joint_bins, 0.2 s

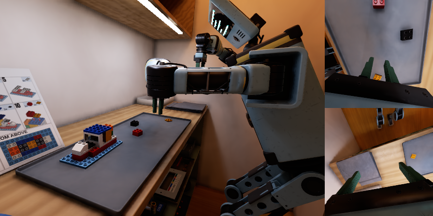R joints 151 46 -90 113 -59 102 -110, 402 -201 1125, -1 0 -100, 0 100 0, 110. L joints 113 36 -81 103 87 -97 -40, 504 161 922, 0 1 -100, 96 -28 -1, 31. Torso joints 388. Camera 115 890 1125, 43 -87 -22, -89 -46 6

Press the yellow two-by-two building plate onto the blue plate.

128 128 128 128 128 128 128 255 127 103 123 120 126 132 132 71 129
